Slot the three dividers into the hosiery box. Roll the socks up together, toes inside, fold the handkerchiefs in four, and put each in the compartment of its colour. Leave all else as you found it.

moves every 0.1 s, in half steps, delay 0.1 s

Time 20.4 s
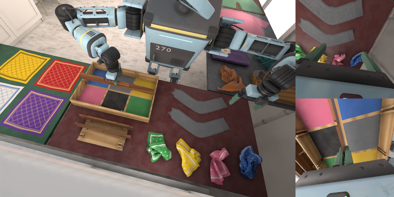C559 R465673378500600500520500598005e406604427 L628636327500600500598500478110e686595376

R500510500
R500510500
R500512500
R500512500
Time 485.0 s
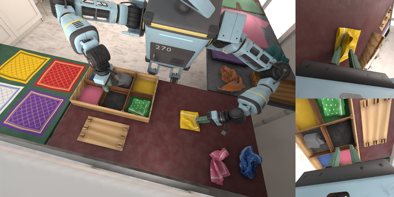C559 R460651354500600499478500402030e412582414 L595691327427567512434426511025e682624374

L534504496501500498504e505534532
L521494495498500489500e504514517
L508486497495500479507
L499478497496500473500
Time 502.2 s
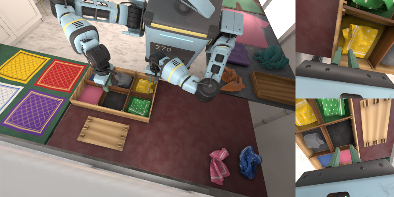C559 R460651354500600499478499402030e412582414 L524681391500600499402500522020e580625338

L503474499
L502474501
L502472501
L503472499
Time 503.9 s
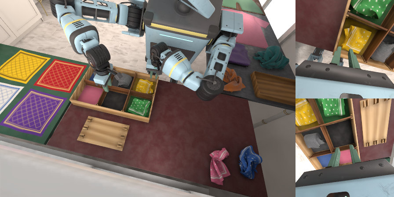C559 R460651354500600499478499402030e412582414 L525669390500600499400500508023e580618337

L489506496500466500504
L490506494500468500500
L490506494502468501500
L490506494502466501500
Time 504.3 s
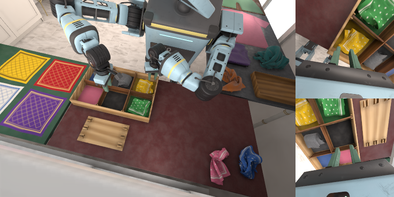C559 R460651354500600499478499402030e412582414 L522670389500600500401500483027e579620337

L490506494500466500504
L490506494500466500500
L489506496500468500500
L491508495501468498500
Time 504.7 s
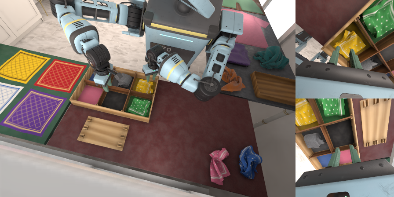C559 R460651354500600499478499402030e412582414 L520671387500600500409500458031e579622338

L491508495501466498504
L491508495500466500500
L491508496500466500500
L490516494500468500500e497506503
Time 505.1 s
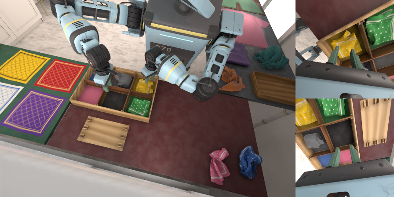C559 R460651354500600499478499402030e412582414 L518673386500600500423501437035e578624339

L488524493500468500500
L490528494500466500500
L491528495500466500500
L491530495500468500500
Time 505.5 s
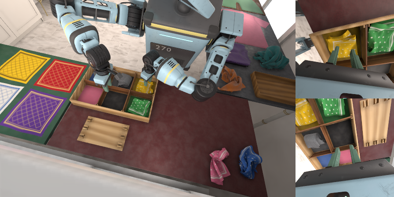C559 R460651354500600499478500402030e412582414 L515678385501600500441501419035e578627340

L493532495500468500500
L498534495500474500500
L502534494500484500500
L510538495500492500500
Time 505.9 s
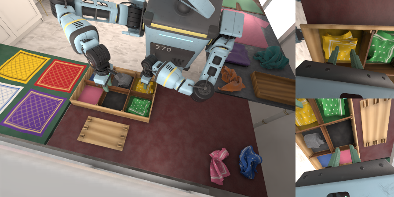C559 R460651354500600499478499402030e412582414 L514685384501600501460501408035e578632342

L515540495
L513532499
L509522499
L504512500
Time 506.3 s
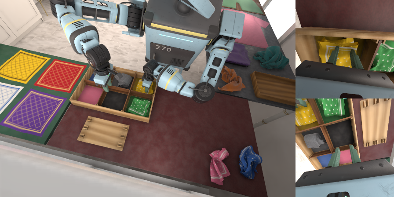C559 R460651354500600499478499402030e412582414 L517693383500600501462501408035e581636342

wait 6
L500502500
hold
L503502499
L505500498
L507502498
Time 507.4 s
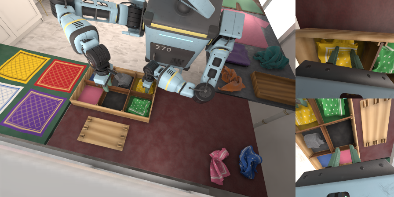C559 R460651354500600499478499402030e412582414 L517694383500600500462501408035e582637342

L507502498
L507500498
L507500498
hold
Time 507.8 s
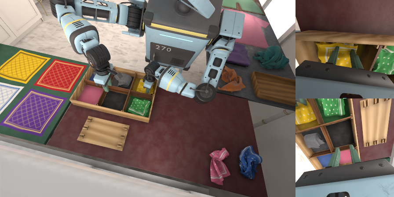C559 R460651354500600499478499402030e412582414 L519694383500600500462501408035e584637341

L503502499
hold
hold
L500482500
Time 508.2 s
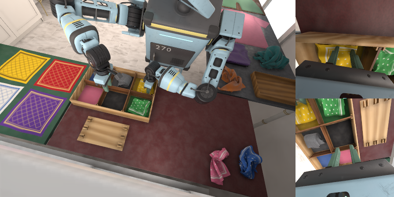C559 R460651354500600499478499402030e412582414 L519694382500600500462501408035e584637341

L500460500
L500436500
L501422498
L511420489500502500500
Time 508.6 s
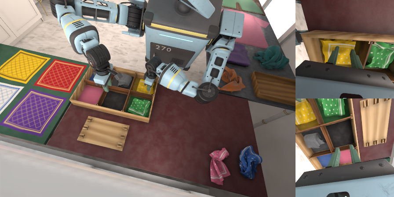C559 R460651354500600499478499402030e412582414 L520684382500600500462500408035e584634340

L526426476500506500500
L544444459498512499500
L554464448500514500503
L560476444500514500500
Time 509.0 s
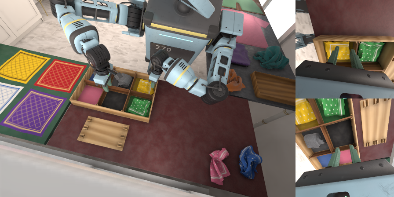C559 R460651354501600499478499402030e412582414 L527670376500600500456500410035e589626335

L561480442500516500503
L562480440500516500500
L562478440500516500500
L562480440498514499500
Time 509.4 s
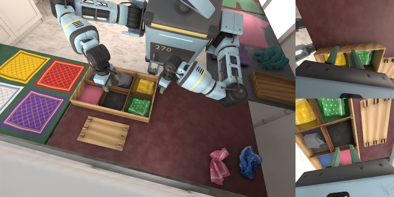C559 R460651354501600499478499402030e412582414 L540665363499600500446500416039e607621331

L563480443498514499500
L563480441499516497503
L562482440501516498500
L560486438500512500500e578478515
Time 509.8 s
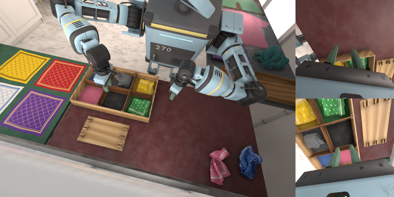C559 R460651354501600499478499402030e412582414 L554660350500600500436500423042e625617331

L563490436500508500500
L560496438
L559502437
L559504435498500499500
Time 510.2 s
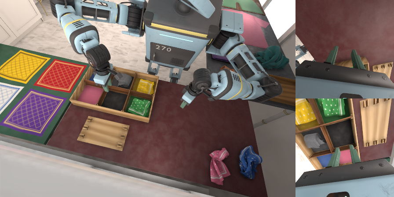C559 R460651354500600499478499402030e412582414 L567659337500600500432500426042e642614335

L560506433
L559506435
L559506435
L557506434
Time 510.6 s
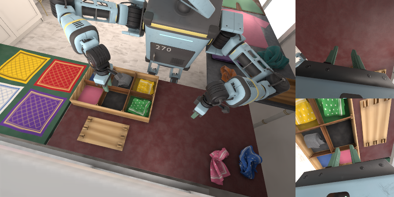C559 R460651354500600499478499402030e412582414 L580660322500600500432500426042e653613341

L557506434
L559504435
L559504435499500497500e519490512
L559506435e512488507
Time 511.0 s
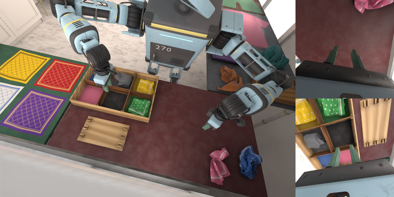C559 R460651354500600499478499402030e412582414 L593661308499600500432500426042e659613345

L559506435
L559504437
L559504437
L559506435
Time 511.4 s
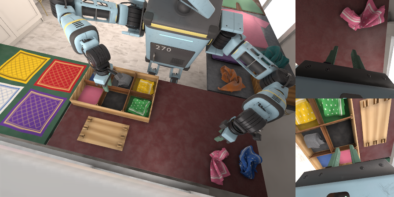C559 R460651354500600499478499402030e412582414 L607662292500600500432500426042e662611346

L556506438
L545504449
L533502464
L518500481
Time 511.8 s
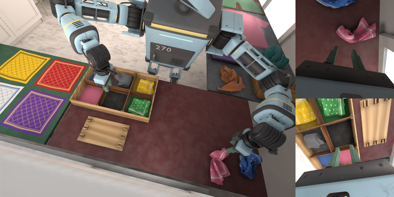C559 R460651354500600499478499402030e412582414 L616663281500600500432500426042e660612345

hold
hold
hold
hold
L502506488499500497500
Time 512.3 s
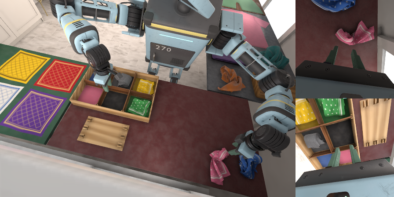C559 R460651354500600499478499402030e412582414 L618663280500600500432500426042e660612345

L506512474496500494500
L508518462493500491500
L512522451491498490500
L512524447491498490500
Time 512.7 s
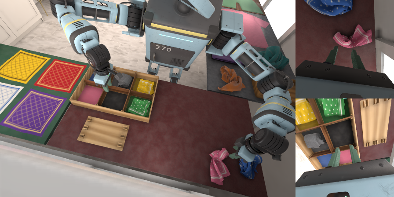C559 R460651354500600499478499402030e412582414 L619665275504600497432500426042e656612343

L512526447489500489500
L514526447490500488500
L513528449490498488500
L509536459493500491500
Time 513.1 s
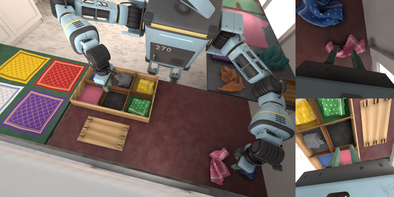C559 R460651354500600499478499402030e412582414 L621671263512599490433500426042e648614338

L507544471495500496500e470512489
L505542482e481510495
L503530493498500499500
L501516498
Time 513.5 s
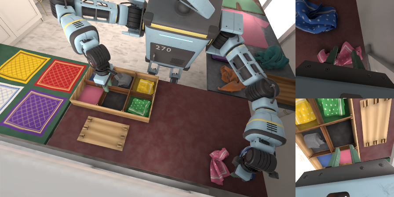C559 R460651354500600499478500402030e412582414 L623679256515598487434500425042e641617335

hold
hold
hold
L503504499500506500500
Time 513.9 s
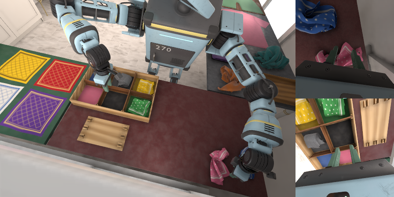C559 R460651354500600499478499402030e412582414 L623681256516598486434500425042e640618335

L504510500501514503497
L507516498501522503500
L508518497503528503500
L508520497503530503500
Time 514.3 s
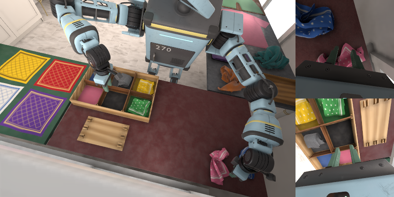C559 R460651354500600499478499402030e412582414 L624684256513598485425500434039e641618336

L508520497502530505497
L508520497500530504500
L507522498501528503500
L504528500501518503500
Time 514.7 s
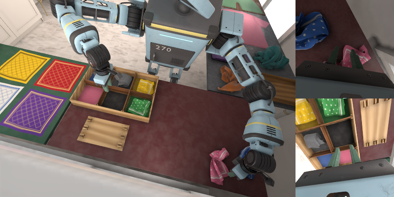C559 R460651354500600499478499402030e412582414 L626689255506599484411498455036e642621337

L503532499502508501500
L500532500
L500522500
L502510501
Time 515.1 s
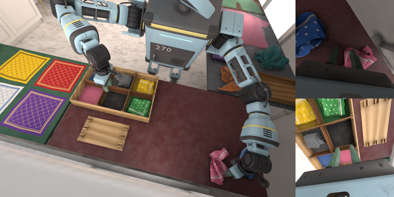C559 R460651354500600499478500402030e412582414 L626694255505599485409498459036e640624337

L500504500
hold
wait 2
L500502500
L500504500
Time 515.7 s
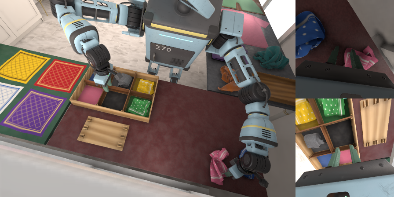C559 R460651354500600499478499402030e412582414 L626695255505599485409498458036e639625337

L500506500
L501506498
L501506498
L500508500
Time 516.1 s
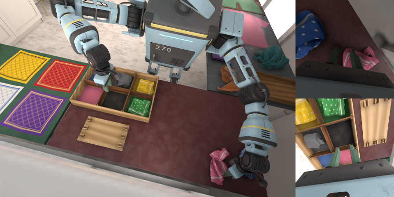C559 R460651354500600499478499402030e412582414 L626696254505599485409498458036e638625336

hold
L500506500500500500500
hold
hold
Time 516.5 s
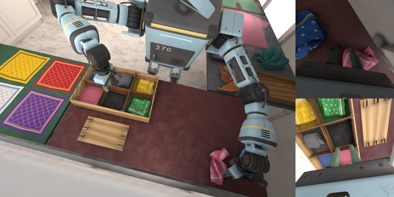C559 R460651354500600499478499402030e412582414 L626696254504599485409497458036e639625337

L500506500500500500496
L498506499
L496506499501500498495
L496506499
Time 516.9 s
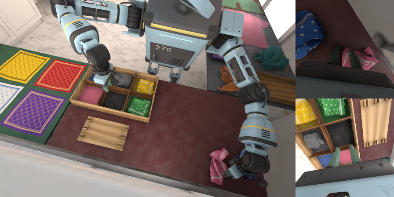C559 R460651354500600499478499402030e412582414 L626696254504599484409497459029e638625336

L496506499500500500496
L494506498
L496506499500500500496
L494506498
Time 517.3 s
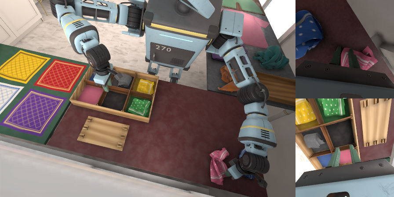C559 R460651354500600499478499402030e412582414 L625696254504599484409497459024e638625336

L494506498500500500495
L494506498499500502500
L496506499499500502497
L494506498
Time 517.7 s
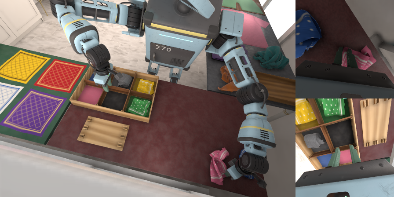C559 R460651354500600499478499402030e412582414 L624696253503599484409496459015e637625336

L496506499499500502497
L494506498
L494506498499500502495
L494506498499500502500
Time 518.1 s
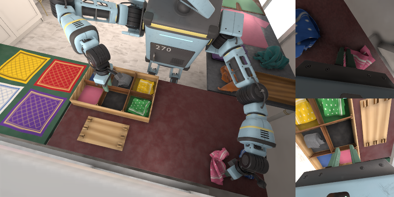C559 R460651354500600499478499402030e412582414 L623696253502599483409495459008e637626336

hold
L496506499499500502500
hold
hold
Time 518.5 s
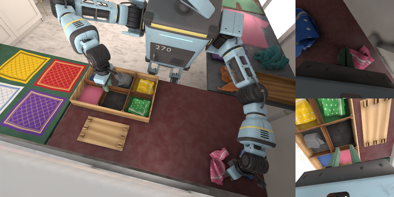C559 R460651354500600499478499402030e412582414 L623696253501598483409493459002e637626336

hold
hold
R510500497499500497500 L497492503
R521498495498500493503 L493474506
R533496493498502489500 L492448510
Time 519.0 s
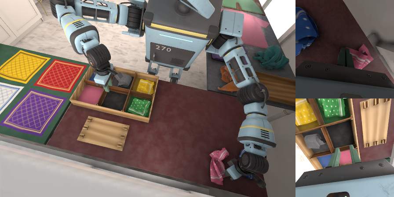C559 R461651353502600499478499402030e412582414 L622695253501599483409493459002e638626336

R540496490497504486500 L489432517
R545496489496504483500 L488428521502496501500
R545496489496504483500 L486430520504492501500
R545496489496502483500e504500491 L482430523506488502500
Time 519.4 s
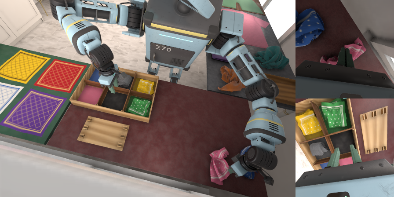C559 R470650351513599496475499403033e413582411 L620681257501599483410494457002e646620338

R543496489496502483504e504500491 L482432525507486503500
R543496489496504481500e504502491 L481432527507484503500
R545496489495504481504 L481432527507484503500
R545496489494504483500 L483434528508484501500e504468500
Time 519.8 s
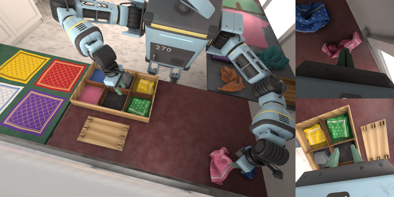C559 R481649349527596492473500404038e414583409 L616663264501599488416494446002e650613339

R543496489496504483500 L481434527508484501500e503466499
R543498489496502483500 L481432527507484503500
R542500491496502483500 L481436527507484503500
R544496491496504483503 L481432527507484503500
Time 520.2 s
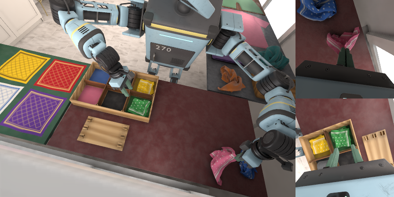C559 R489648347537592489471500404038e415584407 L612651269501600493422496437002e650607339

R542498491494504483500 L478432530508486501500
R540500490493502484500 L477434532508486501500
R538500489493502484500e504502489 L474438533506484502500
R538500489494504483500 L473440537504482501500e498468499
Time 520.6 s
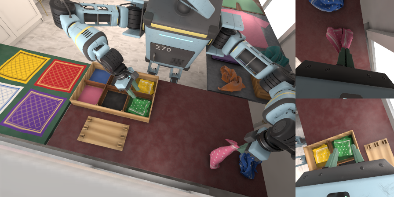C559 R499648345548587484469500405041e415586404 L607636276500600499430499429002e650602338

R540500490494504483500 L472444541504480501500e503458503
R538500491494502483500 L468450544502480501500e504452506
R538498491491502484500 L466452545500480500500e503450508
R538500489491504484500 L463452546500480500500e503454510
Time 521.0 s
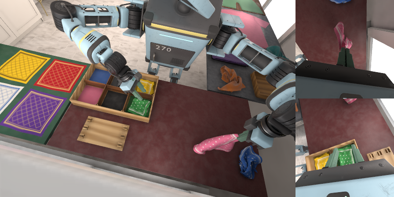C559 R507648342558579479466499406041e416588402 L601624285500600500441500419002e650594339

R540504492494504483500 L464456548502480501500e501460509
R540498490494502483500 L464454548501480503500e497456507
R538498489493502484500 L464458550502480501500e495466507
R537502488493504484500 L462464554500480500500e495470507
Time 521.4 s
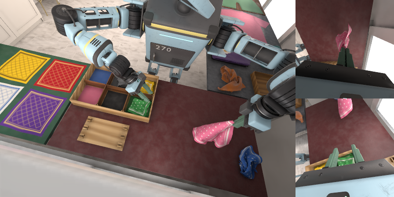C559 R516648340567570474464499407041e418590398 L593614296500600500454500411002e651584341

R538502491494504483500 L460468555500482500500e498462512
R538500491494504483500 L459474557502486501500e494462510
R538500491493502484500 L460478560502488501500e492474505
R538500489493502484500 L460484560501488503500
